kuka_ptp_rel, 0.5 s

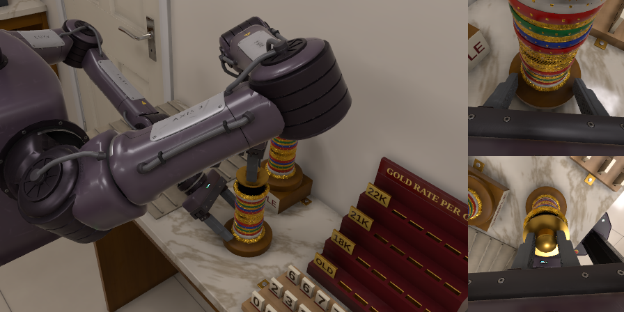R joints 126 33 -120 108 -72 25 -146, 463 -147 204, 0 0 -100, -80 -59 0, 29. L joints 75 27 -112 106 -10 -24 -98, 447 -117 37, 36 -68 -64, -89 -46 0, 77. Torso joints 758. Base. Camera -62 -659 797, 54 59 -61, 76 -65 5

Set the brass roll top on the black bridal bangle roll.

R: PTP_REL {A1 -0.58, A2 0.25, A3 -0.21, A4 0.05, A5 0.26, A6 -0.66, A7 0.84}
R: GRIP(21.4)
L: GRIP(77.2)
